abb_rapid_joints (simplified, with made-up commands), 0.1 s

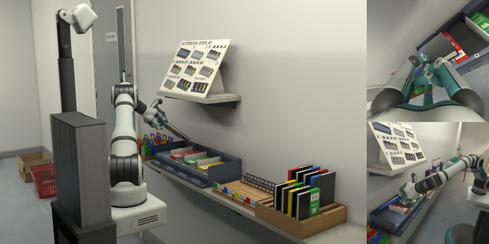R joints -63 45 60 -59 62 -89, 574 600 241, 83 -4 -56, -56 6 -83, 16, tips 0 -8 146, -15 4 116, 12 17 144, -11 18 144, 20 7 90. Torso joints 559. Base. Camera -465 -1173 637, 54 82 -19, 84 -55 -2
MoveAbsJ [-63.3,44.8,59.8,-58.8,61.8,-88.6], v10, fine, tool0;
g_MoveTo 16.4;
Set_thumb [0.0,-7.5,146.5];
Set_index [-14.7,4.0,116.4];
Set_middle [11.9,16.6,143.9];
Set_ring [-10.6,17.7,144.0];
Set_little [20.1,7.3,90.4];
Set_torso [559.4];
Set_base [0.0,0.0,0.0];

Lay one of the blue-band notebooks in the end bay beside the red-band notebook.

MoveAbsJ [-64.1,48.0,57.2,-63.8,60.6,-88.3], v300, fine, tool0;
g_MoveTo 1.6;
Set_thumb [0.0,14.7,128.5];
Set_index [-17.6,5.3,112.2];
Set_middle [5.7,4.3,137.5];
Set_ring [-4.6,5.8,137.3];
Set_little [20.2,6.6,93.7];
